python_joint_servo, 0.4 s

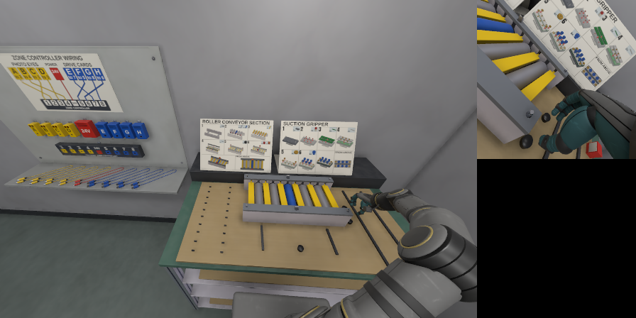R joints 64 42 25 82 19 35 -62, 492 -333 113, 0 0 -100, 100 0 0, 36, tips 13 15 104, 17 64 105, 4 63 105. Torso joints 578. Base. Camera 26 163 715, 80 5 -60, 6 -100 0
arm.servo_j([1.117, 0.728, 0.435, 1.426, 0.329, 0.611, -1.080])
arm.gripper.move(0.036)
arm.move_thumb(0.013, 0.015, 0.104)
arm.move_index(0.017, 0.064, 0.105)
arm.move_middle(0.004, 0.063, 0.105)
torso.move(0.578)
base.move(0.000, 0.000, 0.000)

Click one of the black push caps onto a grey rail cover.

arm.servo_j([1.141, 0.802, 0.444, 1.430, 0.334, 0.554, -1.141])
arm.move_index(0.017, 0.064, 0.106)
arm.move_middle(0.003, 0.063, 0.105)
